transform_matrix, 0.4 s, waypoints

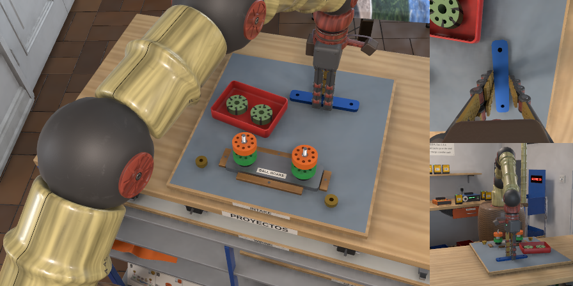R 794 -110 40, 1 0 -100, 99 12 1, 29. Camera 9 -295 868, 53 34 -78, 44 -90 -9
matrix: -0.120 0.993 0.006 0.794 0.993 0.120 -0.004 -0.110 -0.005 0.006 -1.000 0.040; gripper: 0.029

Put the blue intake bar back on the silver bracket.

matrix: -0.120 0.993 0.003 0.778 0.993 0.120 -0.004 -0.107 -0.004 0.003 -1.000 0.084; gripper: 0.019
